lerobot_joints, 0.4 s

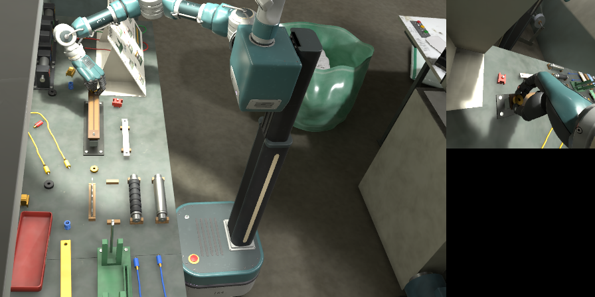R joints 83 37 -102 58 -57 95 53, 543 -219 92, 0 -1 -100, -82 57 0, 18, tips 15 30 124, 24 63 125, 6 63 125, -10 41 62, -21 40 56. Torso joints 743. Base. Camera 574 1259 1389, -25 -65 -72, -97 18 18
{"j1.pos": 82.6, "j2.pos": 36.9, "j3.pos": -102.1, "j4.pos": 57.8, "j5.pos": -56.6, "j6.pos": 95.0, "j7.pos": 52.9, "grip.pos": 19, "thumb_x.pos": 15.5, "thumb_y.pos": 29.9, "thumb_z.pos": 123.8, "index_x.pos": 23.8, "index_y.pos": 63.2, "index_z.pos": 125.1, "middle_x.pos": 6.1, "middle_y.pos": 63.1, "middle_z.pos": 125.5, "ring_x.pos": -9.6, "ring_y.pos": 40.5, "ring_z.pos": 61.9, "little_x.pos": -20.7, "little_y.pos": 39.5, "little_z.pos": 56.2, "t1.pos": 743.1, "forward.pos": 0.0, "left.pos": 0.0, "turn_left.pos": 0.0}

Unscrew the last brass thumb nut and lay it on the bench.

{"j1.pos": 85.8, "j2.pos": 28.7, "j3.pos": -108.6, "j4.pos": 58.9, "j5.pos": -71.9, "j6.pos": 105.8, "j7.pos": 16.7, "grip.pos": 4, "thumb_x.pos": 15.7, "thumb_y.pos": 41.8, "thumb_z.pos": 120.6, "index_x.pos": 22.7, "index_y.pos": 56.2, "index_z.pos": 123.1, "middle_x.pos": 6.1, "middle_y.pos": 54.9, "middle_z.pos": 122.4, "ring_x.pos": -9.6, "ring_y.pos": 40.6, "ring_z.pos": 58.0, "little_x.pos": -20.8, "little_y.pos": 39.8, "little_z.pos": 53.3, "t1.pos": 744.1, "forward.pos": 0.0, "left.pos": -0.1, "turn_left.pos": 0.0}
